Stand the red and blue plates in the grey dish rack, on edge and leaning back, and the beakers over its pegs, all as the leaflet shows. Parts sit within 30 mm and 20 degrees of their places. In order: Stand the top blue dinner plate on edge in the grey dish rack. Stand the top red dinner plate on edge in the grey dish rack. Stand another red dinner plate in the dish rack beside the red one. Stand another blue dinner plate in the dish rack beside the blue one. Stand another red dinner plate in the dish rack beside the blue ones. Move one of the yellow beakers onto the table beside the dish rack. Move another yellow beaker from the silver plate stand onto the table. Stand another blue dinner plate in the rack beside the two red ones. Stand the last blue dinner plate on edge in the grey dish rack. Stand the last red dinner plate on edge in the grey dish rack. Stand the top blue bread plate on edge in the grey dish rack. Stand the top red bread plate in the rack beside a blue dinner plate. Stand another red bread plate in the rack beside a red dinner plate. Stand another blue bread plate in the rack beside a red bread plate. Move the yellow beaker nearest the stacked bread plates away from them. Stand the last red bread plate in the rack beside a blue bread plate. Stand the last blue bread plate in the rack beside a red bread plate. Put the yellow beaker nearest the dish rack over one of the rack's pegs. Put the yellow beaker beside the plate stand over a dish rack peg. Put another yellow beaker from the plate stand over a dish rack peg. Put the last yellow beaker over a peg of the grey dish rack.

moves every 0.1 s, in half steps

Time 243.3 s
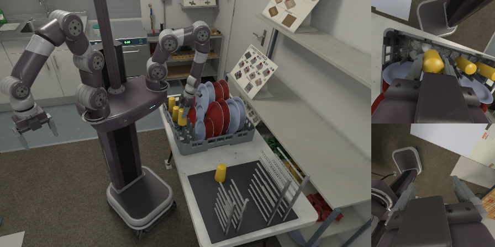C540 R369664410500600500430500428094e398572463 L501727536472595488461501592048e522603544

hold
hold
hold
L501500498
hold
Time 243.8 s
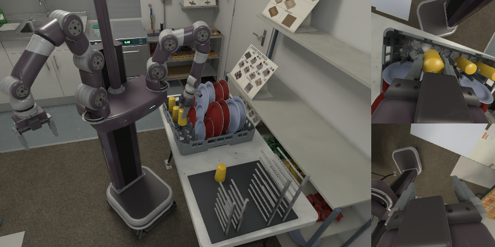C540 R369664410500600500430500428094e398572463 L501727536472595488461501592048e522603544

hold
hold
L503528495
L506556492
L503570495
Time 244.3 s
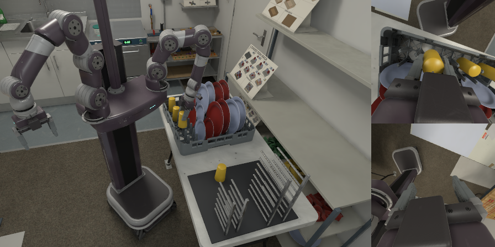C540 R369664410500600500430500428094e398572463 L501732535471595488461500592048e524609543

L503568499
L500560500501500498500
L500550500
L500536500
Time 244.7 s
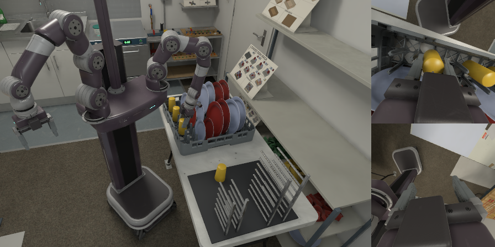C540 R369663410500600500430500428094e398572463 L502747535471595488462500592048e525623543

L502526501500500500517
L502514501
hold
hold
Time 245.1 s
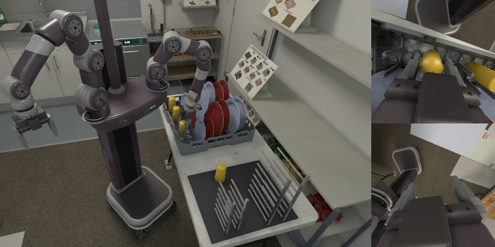C540 R369664410500600500430500428094e398572463 L502751535471595488462500592065e525627543

hold
hold
hold
L508476503
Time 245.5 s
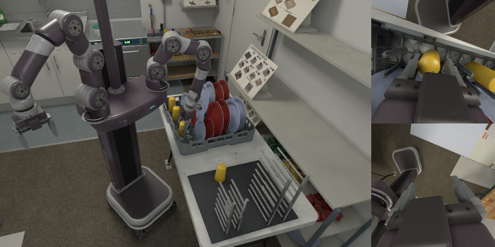C540 R369664410500600500430500428094e398572463 L502751535471595488462500592065e525627543

L516450506
L523432501498494499500
L528428490496486499500
L539438466493476500500e491438489
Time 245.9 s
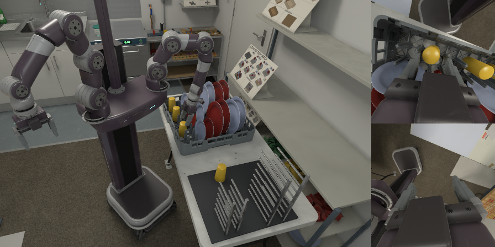C540 R369664410500600500430500428094e398572463 L506740535472595486459501591065e526614544

L549452444489468502500e489458476
L555468428488466504500e496478466
L559480419488464504503
L561492416488462504500
